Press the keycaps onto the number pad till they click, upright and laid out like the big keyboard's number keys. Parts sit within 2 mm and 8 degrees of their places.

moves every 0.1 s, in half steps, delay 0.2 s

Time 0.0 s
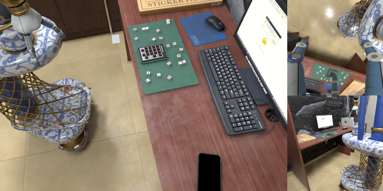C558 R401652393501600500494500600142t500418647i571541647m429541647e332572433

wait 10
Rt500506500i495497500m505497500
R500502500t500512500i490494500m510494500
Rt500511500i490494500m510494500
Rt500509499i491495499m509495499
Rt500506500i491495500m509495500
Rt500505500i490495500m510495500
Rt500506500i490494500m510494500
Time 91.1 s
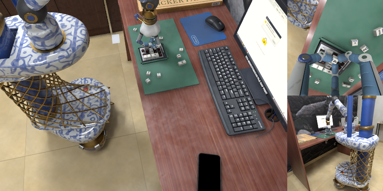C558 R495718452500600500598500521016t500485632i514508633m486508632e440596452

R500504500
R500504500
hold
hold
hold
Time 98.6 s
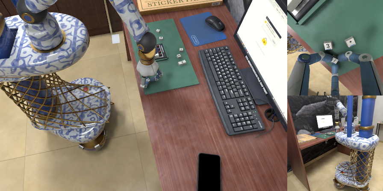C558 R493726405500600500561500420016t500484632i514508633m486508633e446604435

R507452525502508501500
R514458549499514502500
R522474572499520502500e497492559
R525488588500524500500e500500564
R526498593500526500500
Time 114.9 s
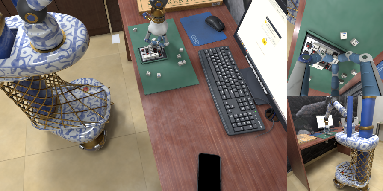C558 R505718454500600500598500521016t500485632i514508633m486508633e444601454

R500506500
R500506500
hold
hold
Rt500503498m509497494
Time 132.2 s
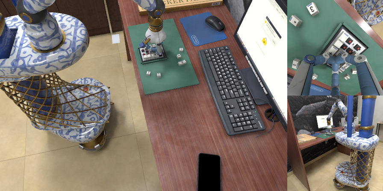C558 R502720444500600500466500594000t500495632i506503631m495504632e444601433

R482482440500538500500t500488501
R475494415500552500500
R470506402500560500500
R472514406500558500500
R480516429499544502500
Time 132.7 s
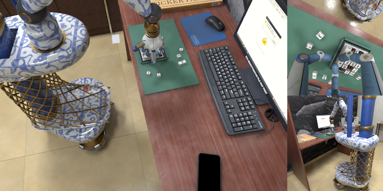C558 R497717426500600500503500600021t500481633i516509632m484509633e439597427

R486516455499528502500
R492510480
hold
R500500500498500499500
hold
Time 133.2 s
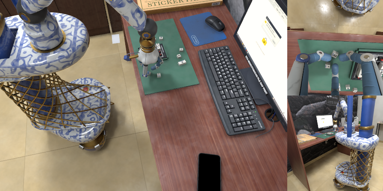C558 R493720415500600500526500597022t500481633i517509632m484510633e438598423

hold
hold
R500508500
R500516500
R500522500
R500524500
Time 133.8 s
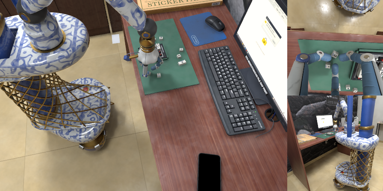C558 R493721415500600500526500597022t500481633i517509632m484510633e439599423

R500520500
R502512501
R499506502
hold
R500500500
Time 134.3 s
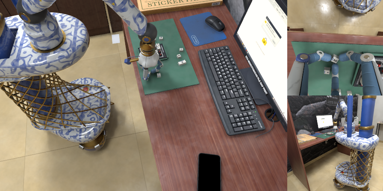C558 R494726415500600500526500597022t500481633i517509632m484510633e441601423

Rt500503500i498499500m502498500
Rt500505500i496498500m504497500
Rt500505500i496498500
Rt500505500i496498500m505498500
Rt500501499i498499498m503499498
Rt500502497i495497496m505497495
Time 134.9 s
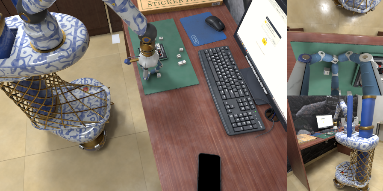C558 R494726415500600500526500597016t500485633i515508633m486508633e441601423

Rt500504496i492496494m508495494
Rm507496495
hold
hold
R500492500
R499482502500502500500
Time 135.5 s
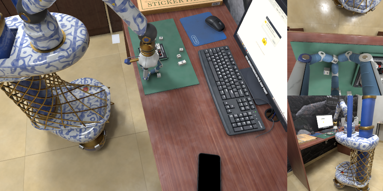C558 R494726415500600500526500597015t500485632i514508632m486508633e441601423

R499464509500510500500
R500452520500524500500
R499458539500546500500
R499474556500568500500
R501488567500580500500
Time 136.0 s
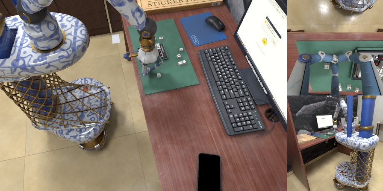C558 R493718419500600500538500593015t500485632i514508632m486508633e437596428

R498496570500584500500
R499498569500584500500
R499500563502576501500
R499504546502556501500
R500508527500534500500e505506534
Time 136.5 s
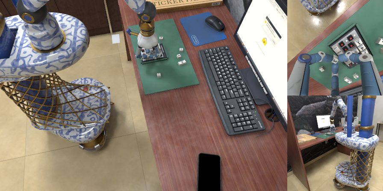C558 R493715436500600500590500543015t500485632i514508632m486508633e438594443

R499510512500516500500e505506521
R499510504e505506506
Re504502498
R500502500
hold
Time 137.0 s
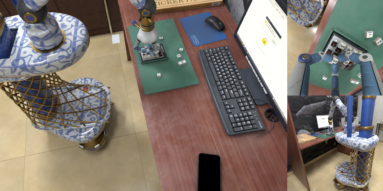C558 R493718442500600500598500521015t500485632i514508632m486508633e439595448

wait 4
R498502499
R498504499
R498506499
R498506499
R498506499
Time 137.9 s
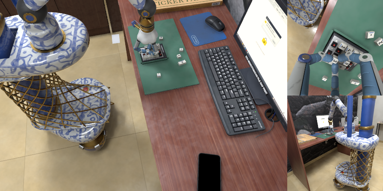C558 R493718442500600500598500522015t500485632i514508632m486508633e439595447

hold
hold
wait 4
Rt500502499i496498498m504498498
Rt500499500i499500500m501500500
Ri501501500m499501500
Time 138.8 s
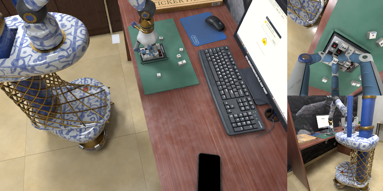C558 R493719442500600500598500522016t500485632i514508632m486508633e440595447

Rt500498500i502501500m498501500
Rt500498500i502501500m498501500
Rt500498500i502501500m498501500
Rt500498500i501501500
hold
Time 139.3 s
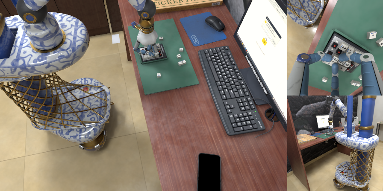C558 R493719442500600500598500522020t500482632i517509633m484509633e440595447

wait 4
R500496500t500505500i495497500m505498500
R502494501
Rt500505500m505497500
Rt500504500i495497499m505497499
Rt500504501i495497500m505497500
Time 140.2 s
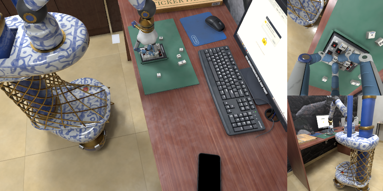C558 R493719442500600500598500522013t500486632i513507633m488507633e439595447

R500500500t500504500m505497500
R500504500t500504500i496498500m504497500
R500508500t500505500i495497500m505497500
R500510500t500505500
R500516500t500501499i499500499m501499499
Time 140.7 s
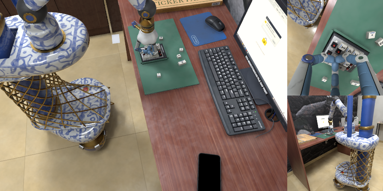C558 R493719442500600500598500522000t500491633i507504633m494503633e440595447

R500524500t500508494i489494491m511494491
R500530500t500515488i481489482m519489482
R498532499t500519485i476486476m524486476
R498534499t500517488i477488479m523487479
R498534499499500502500
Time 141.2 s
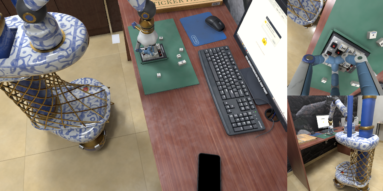C558 R493720442501600500598499522000t500493630i506503630m495503630e441596447

hold
hold
R498512499t500515490i479489482m521488482
R500492497t500507496i489494492m512494492
R505480486499502502500t500493501i504503500m495503500
